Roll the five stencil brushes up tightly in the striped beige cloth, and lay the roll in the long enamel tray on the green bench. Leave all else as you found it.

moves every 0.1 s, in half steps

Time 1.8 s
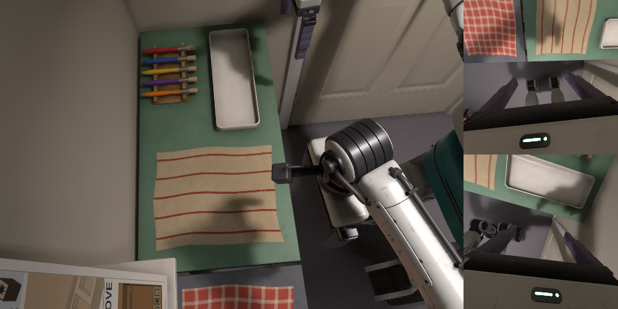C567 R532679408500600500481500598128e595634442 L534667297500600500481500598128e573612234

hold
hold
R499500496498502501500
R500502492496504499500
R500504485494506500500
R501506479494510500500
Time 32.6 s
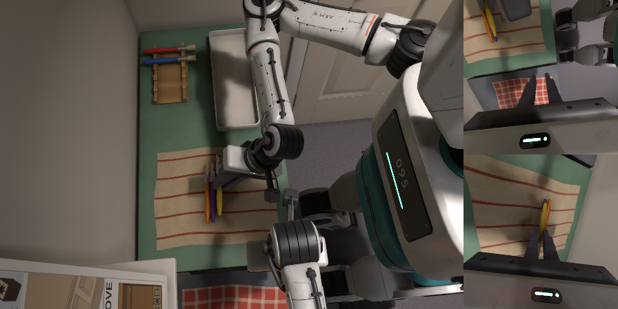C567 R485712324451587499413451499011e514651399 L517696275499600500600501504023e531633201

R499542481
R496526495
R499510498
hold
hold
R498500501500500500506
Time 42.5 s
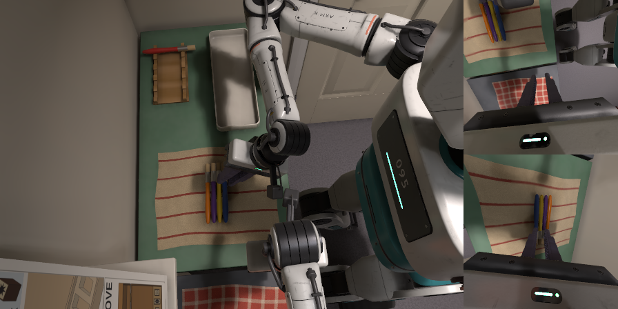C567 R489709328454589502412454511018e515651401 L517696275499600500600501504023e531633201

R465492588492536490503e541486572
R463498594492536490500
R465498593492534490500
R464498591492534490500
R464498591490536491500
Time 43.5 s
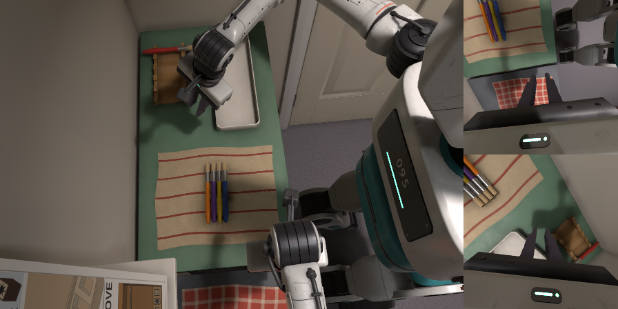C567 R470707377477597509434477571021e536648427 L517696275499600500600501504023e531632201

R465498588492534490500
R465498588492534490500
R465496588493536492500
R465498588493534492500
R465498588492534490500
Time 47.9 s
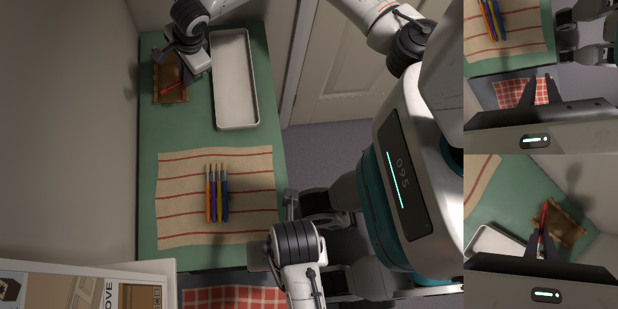C567 R465706392481598510443481580013e539647429 L517696275500600500600500504023e531633201

R538506408508464510500
R540506410507464508500
R540504410507464508500
R538504410508464510500
R538506408508464510500
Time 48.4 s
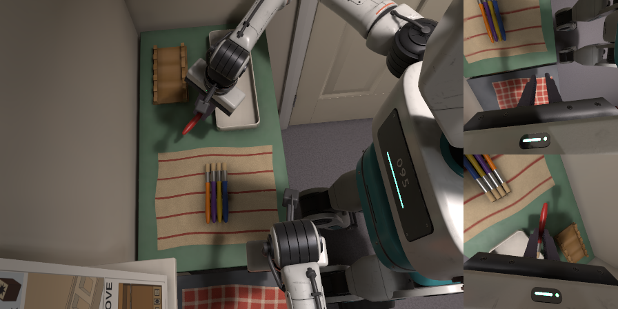C567 R475708368468594509422468554013e536648427 L517696275500600500600500504023e531633201

R539506408508464510500e464500469
R539504408508464510500
R538502408508464510500
R539504408507464508500
R539506408508464510500
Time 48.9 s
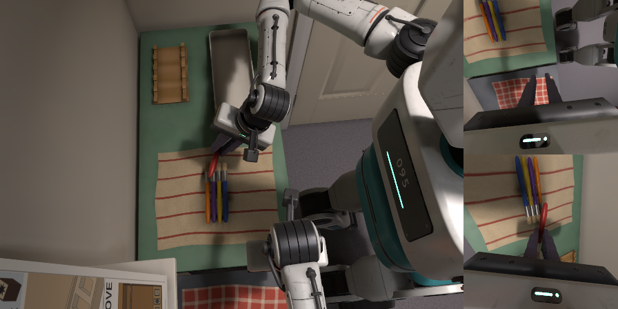C567 R486709342457590504412457522013e524649416 L517696275499600500600501504023e531633201

R539506408508464510500
R536512411507466508500
R532522415507468508500e459510421
R519534439505478507500
R504542471
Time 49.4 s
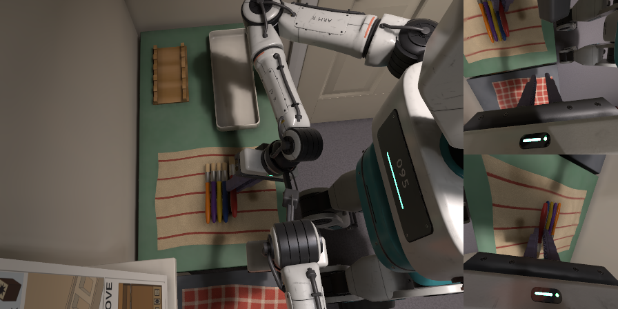C567 R494715322450587498414450496013e513653398 L517696274499600500600501504023e531633201

R495532493 L501500502
R497514499
hold
hold
R500500500502500499510
R500500500502500499506
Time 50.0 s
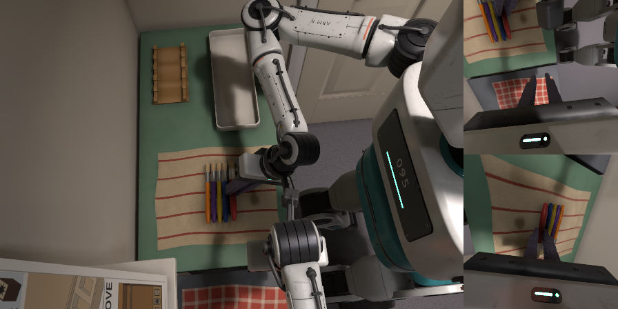C567 R493718322450587498413450496013e513656397 L517696275499600500600501504023e531633201

hold
hold
hold
R504490500499500498500
R511476502500500494500
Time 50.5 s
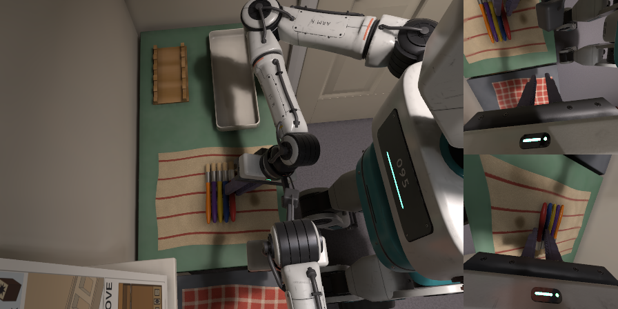C567 R494717321451587498413451496019e513655397 L517696275499600500600501504023e531633201

R517466504501500485500
R518462508502500471503
R515462518503502464500
R514468531503502463505
R515474539502500461500
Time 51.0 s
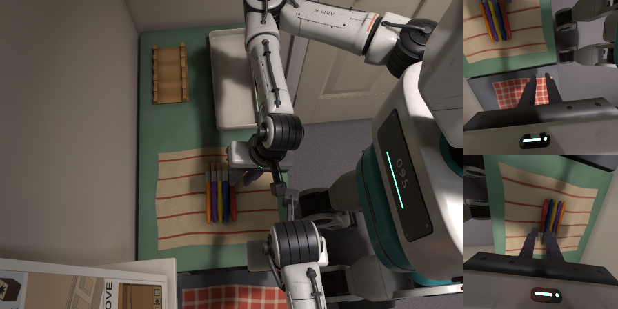C567 R498708326474597500403474496024e514649401 L517696275499600500600501504023e531633201

R514476542500500461500
R512482536500500468500
R508488527502500478500
R504494516501500487500
hold
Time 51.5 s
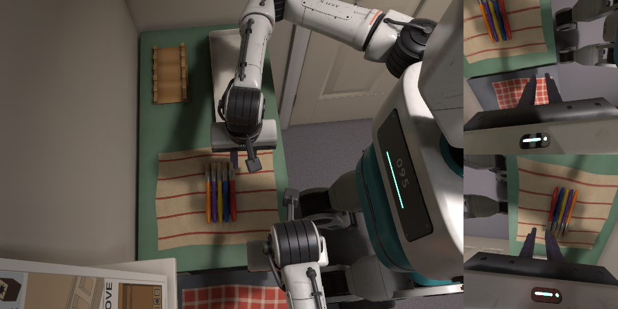C567 R501703334500600500400500496024e517647406 L517696275499600500600501504023e531633201

R501500502
hold
hold
B497500493
B491500478
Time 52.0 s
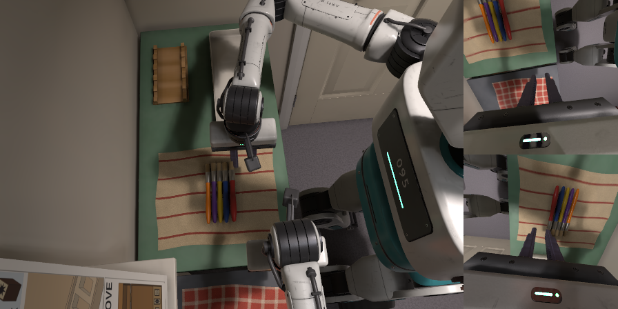C567 R501703335500600500400500497024e518647407 L517696275500600500600500504023e530633201

B485500462
B482501454
R501500502 B484501459
B490500475
hold
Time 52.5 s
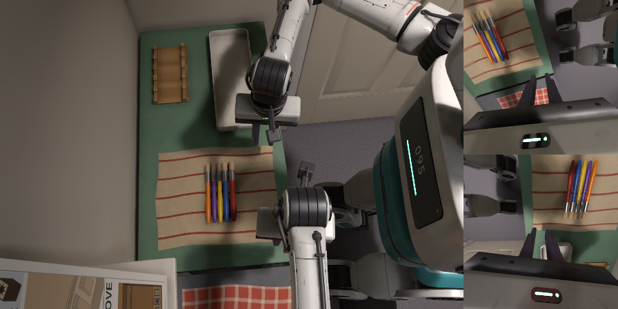C567 R514703348500600500401500510024e541647417 L521696287499600500600501490023e524633212

hold
R499500498
hold
hold
hold
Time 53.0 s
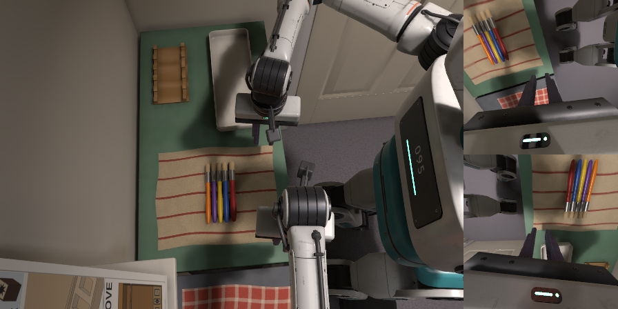C567 R514703348500600500401500510024e540647417 L521696287499600500600501490023e524633212

R505510493500496500500 L499514514500496500500
R509520483500492500500 L498530533500492500500
R513534474500486500500 L495548553500490500500
R516542468500482500500 L494560563500486500500
R516548471498484501500 L495568565500486500500
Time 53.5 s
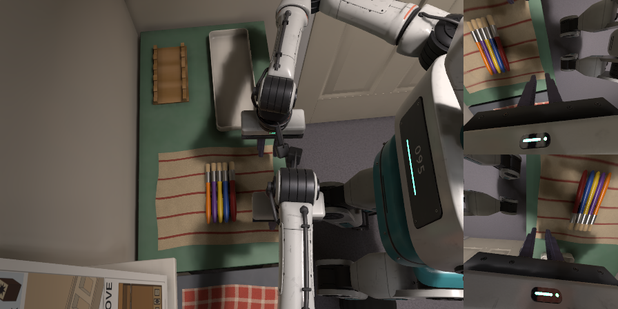C567 R516710343500600500400500501024e538651414 L520705297500600500600500498023e519637222

R513550479498490501500 L495568558502488499500
R508542489500494500500 L498558538502492499500
R502528495500498500500 L497544515
R499512498 L499524503
R500504500 L500506500
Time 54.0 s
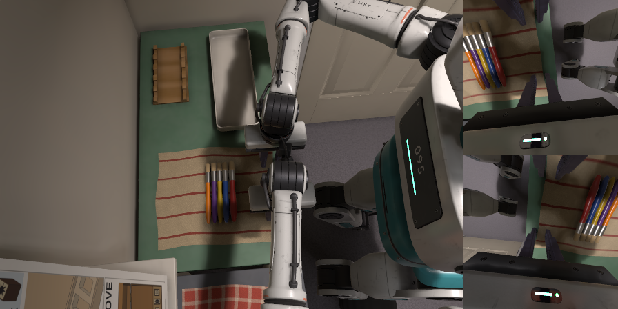C567 R518719340500600500400500496024e537655412 L520719306501600500600499504023e517645231

hold
hold
L500500500
R498504501 L500504500
R496508500 L499508498499500503500
hold
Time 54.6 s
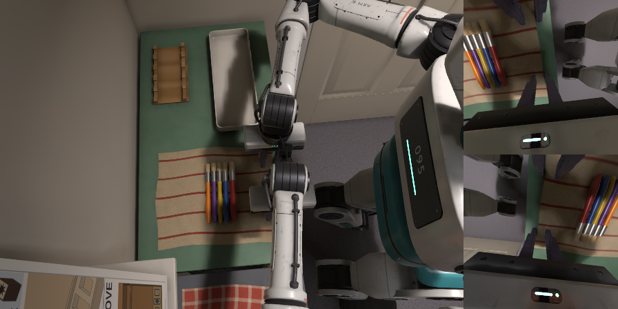C567 R517720340500600500400500496024e538656412 L519720306499600500600501504023e517645231

R500504500 L500504500500500500500
hold
R498502501500500500492 L500502500500500500492
R496502500 L497502499
R493502499500500500490 L496502500500500500485
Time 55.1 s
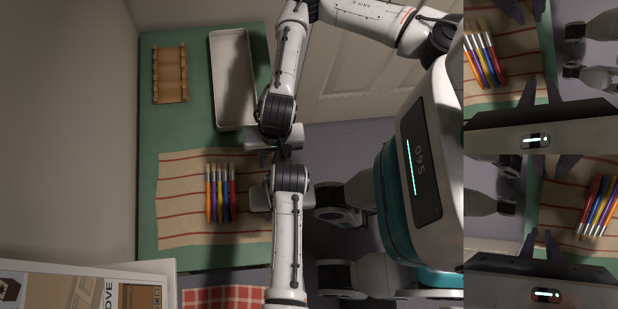C567 R517720340500600500400500496024e538656412 L519720306499600500600501504023e517645231

R493502499 L491500500
R491504500 L491500500500500500492
R491504500502500499493 L491502500
R491504500502500499493 L493502499500500500495
R496504500500500500495 L495502498
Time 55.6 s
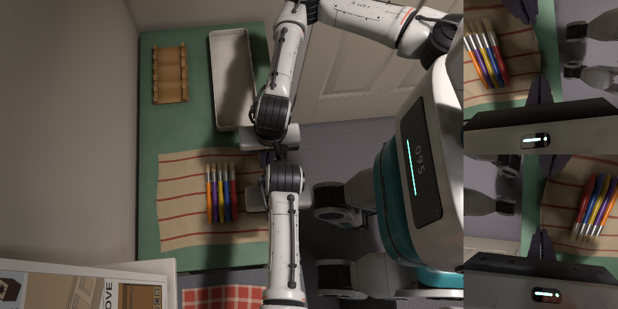C567 R515720340500600500400500495003e537656411 L517720306499600500600501504002e517645231

hold
hold
hold
R488482500 L488480500
R475460500499500498500 L474458499501500497500
R460442497 L460442497
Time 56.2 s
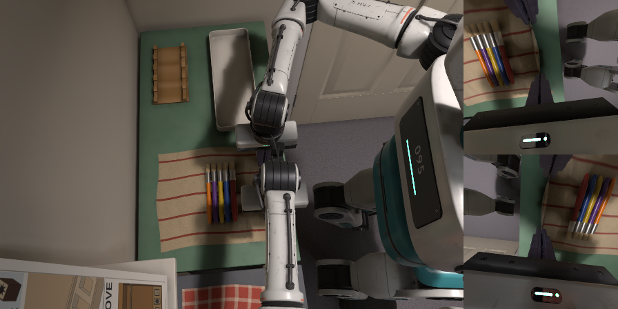C567 R512716340500600500400500496003e536654411 L514716305500600500600500504002e517644230

R448438497 L446438498
R435448498 L432448497
R423464497 L423464497
R416486497 L416486497
R416508497 L413506496e496502521
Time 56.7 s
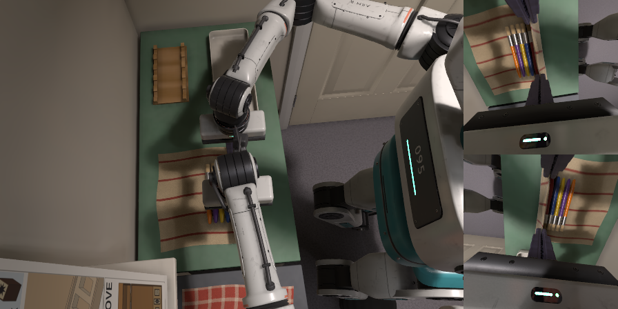C567 R494705339501600499400501495003e531648403 L495705305501600500600499504002e517639233

R423532497 L420530496e494510526
R435546498 L435546498e495520524
R453548499 L453550499e496526518
R469540499501500502512 L469540499499500503512e498518513
R487524501 L484522500
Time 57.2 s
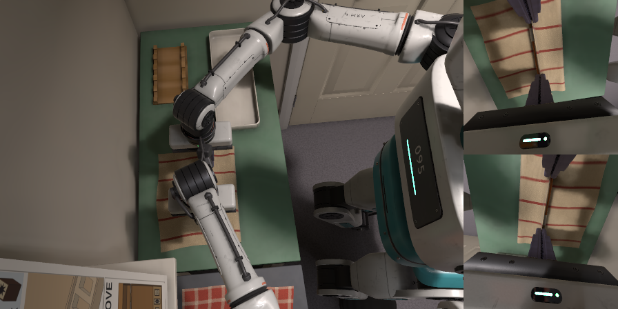C567 R479715338501600500400501495003e527652395 L480715304501600500600499504002e516644238

R496508500
hold
hold
hold
L497502499
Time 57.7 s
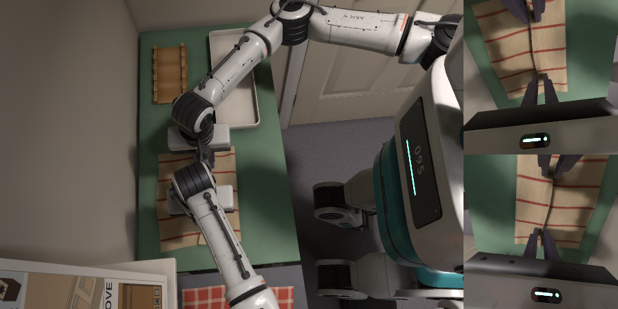C567 R478716338501600500400501495015e527652394 L479715304500600500600500504014e516644239

R488504500 L486506499
R476510498 L472510499
R467508498 L463506500
R465500499500500500507 L462498498500500500513
R469488499 L478482501
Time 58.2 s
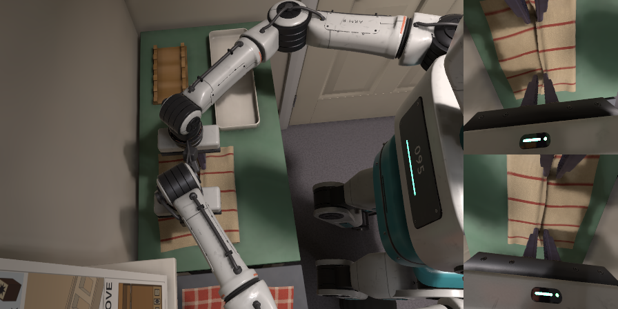C567 R472717338501600500400501496015e526652389 L472716304501600500600499504014e515645243

R476482498501500502504 L499472510501500502539
R467482493 L525476525
R452488492501500502490 L547492538500500500540
R447506491 L557502544500500500540
R449522492 L557502544500500500540e499498514
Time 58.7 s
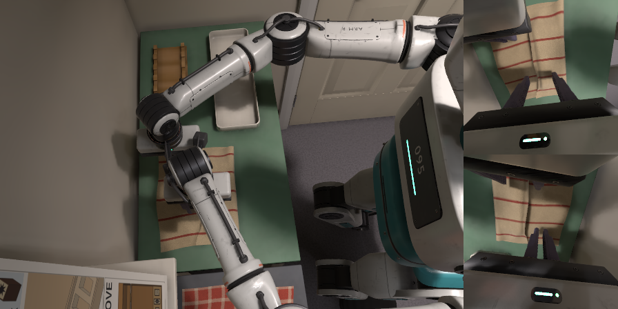C567 R461714336501600500400501496012e523649378 L479712311500600500600500504069e515643245

R468528492 L546502536500500500522e499496514
R487528498 L532502525e500498512
R497520499 L518502513e500500504
R498508501 L505502504e499502503
R500504500 L500514500e498506501
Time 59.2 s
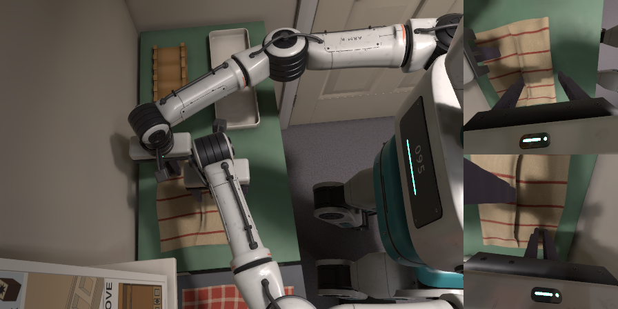C567 R457720335501600500400501495012e522651371 L487713317500600500600500504091e515643247

R500508500 L500528500
R500510500 L500534500
R500510500 L500530500500500500487
L504518500
L509508500500500500472
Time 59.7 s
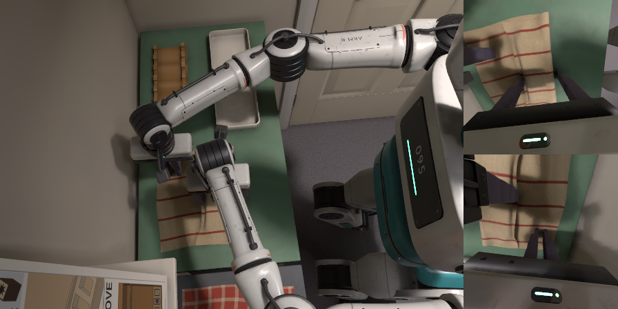C567 R457720336500600500400500495012e523652371 L488720317500600500600500504091e515646247

L512502500
L513500499502500499460
L514500501501500497475
L512502500499500498500
hold
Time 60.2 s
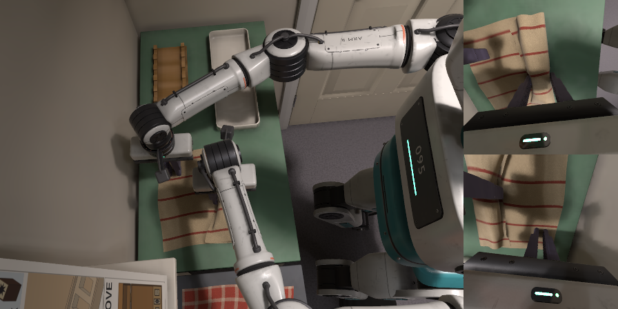C567 R457720336500600500400500495012e523652371 L491720317500600500600500504049e515647246

hold
L500500500
L500500500500500500496
hold
hold
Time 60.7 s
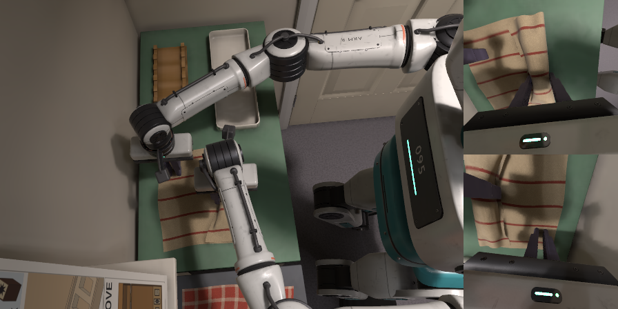C567 R457720336500600500400500495012e523652371 L491720317500600500600500504046e515647246

hold
R507510501 L507502501
R522510502 L522502502
R535510501499500498500e505504545 L531502501
R539510504 L535502501
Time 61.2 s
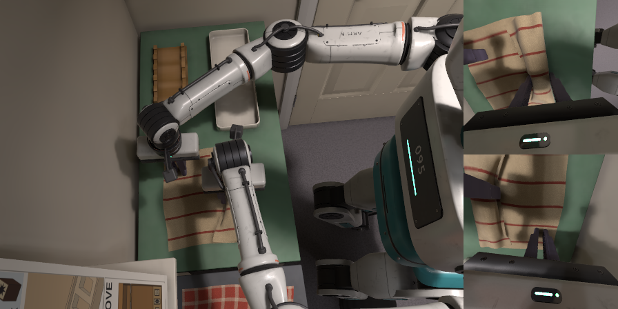C567 R461720336499600500400499496012e523652377 L496720317500600500600500504046e515647245

R539510504 L535502501
R538510502 L533502502
R529510502 L526502501
R517510502
R507510501
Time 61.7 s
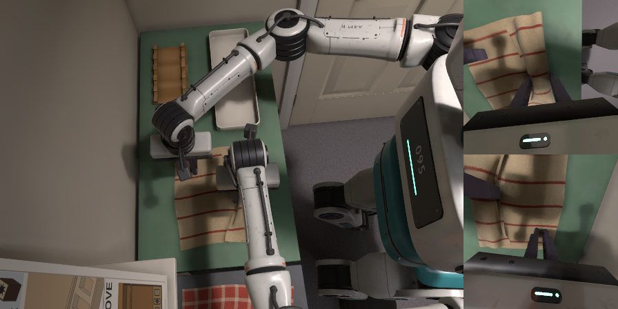C567 R467720336500600500400500496012e525653385 L502720317500600500600500504046e515647243

hold
hold
L500502500500500500508
hold
hold
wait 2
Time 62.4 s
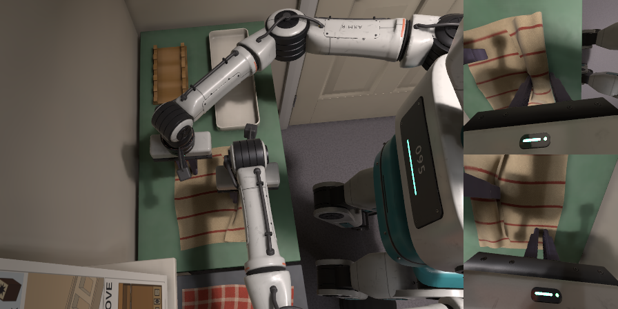C567 R467720336500600500400500496012e525653385 L502720317500600500600500504046e515647243

hold
hold
hold
R503506501 L500492500
R504500503e500504500 L498476501e500480500
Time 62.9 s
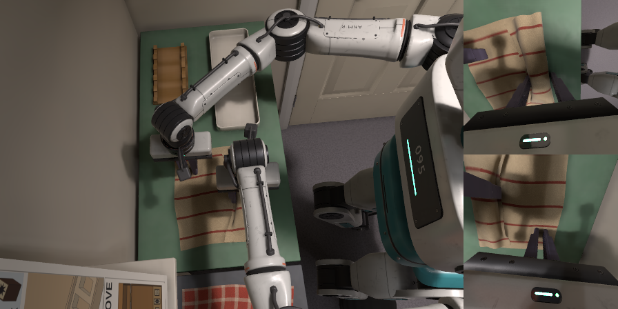C567 R467720336500600500400500496012e525653385 L502719317500600500600500504054e515647243

R502494503e497496499 L497462499
R499486503 L499458494499500498503
R495482503500500500503 L488458479
R490486503 L469458460
R485494502500500500507 L443472456500500500488
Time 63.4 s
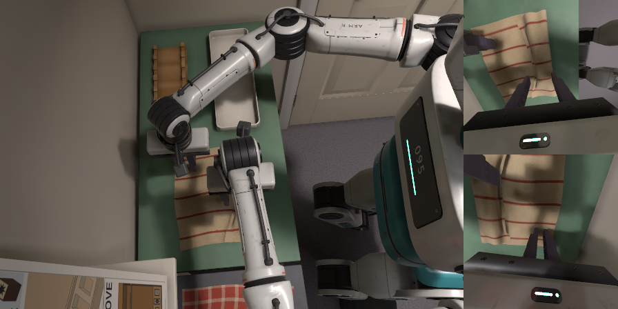C567 R466717337501600500400501496019e524651384 L497708311500600500600500504057e516641240

R482498501 L419498465
R480500502500500500503 L406516475500500500474e499506507
R479500503 L402522477e497508523
R480504502 L403526478501500502493e496514530
R482510501 L410536482e496518539
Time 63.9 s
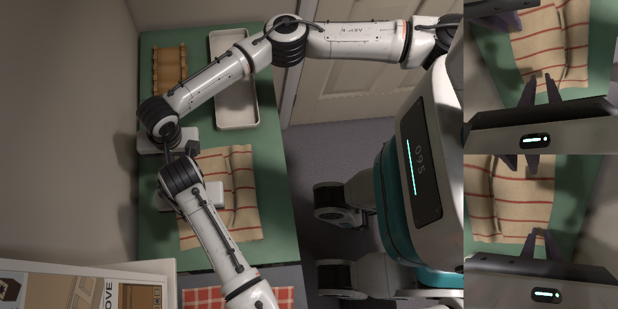C567 R461718337501600500400501496022e523650379 L472712304501600500600499505024e515642242

R488514500 L427542488
R494512501 L451538495
R498508501500500500503 L474528499
L489514501
hold
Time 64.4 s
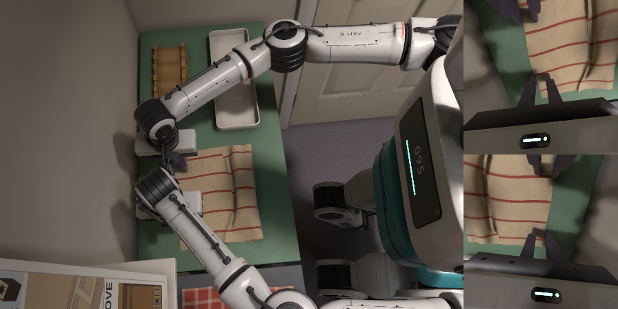C567 R460720337501600500400501496022e523651377 L463719303501600500600499504024e515647249

hold
hold
hold
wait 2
R497502499 L500502500
R493504499501500502500 L500506500
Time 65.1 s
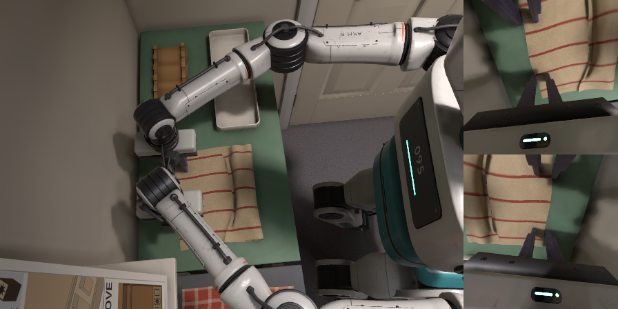C567 R459720337501600500400501496025e523651377 L463720303500600500600500505024e515647249

R493506499 L500508500
R496506500 L500506500
L500506500
R500504500
R503504501500500500491 L501506502497500499490
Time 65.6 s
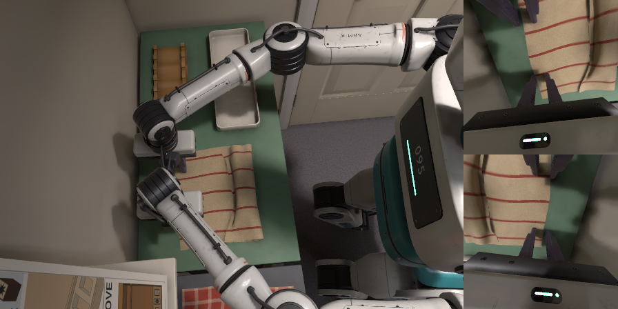C567 R459720337500600500400500495025e523652375 L463720303500600500600500505024e515647249

R504504500 L504506500497500499490
R507504501500500500484 L507504501500500500490
R507504501 L509504500
R508506502500500500495 L512506500499500498490
R510506501 L512506500499500498493
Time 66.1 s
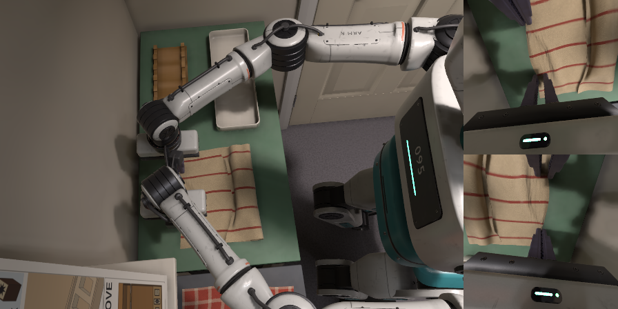C567 R460720337499600500400499495002e523652378 L465720304500600500600500505014e515647248

R508506502 L509506500499502498493
L503506498501500497493
L501506497499500498495
R503506501
L501506497500500500500
